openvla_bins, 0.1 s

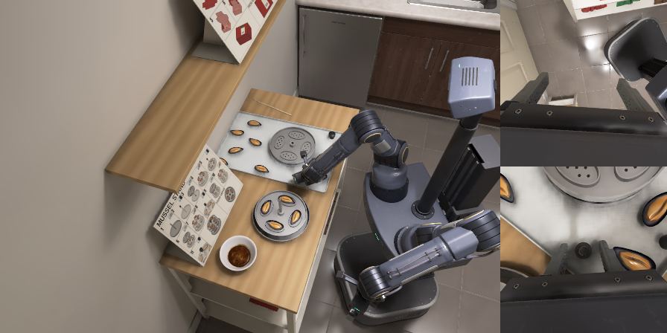R 231 46 1758, -11 10 99, 93 -35 14, 49. L 354 445 1274, 2 54 84, 57 -70 43, 110. Base. Camera 1503, -10 -58 -81

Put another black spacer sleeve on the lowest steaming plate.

128 128 128 128 128 128 113 128 128 128 128 128 128 255 128 128 128
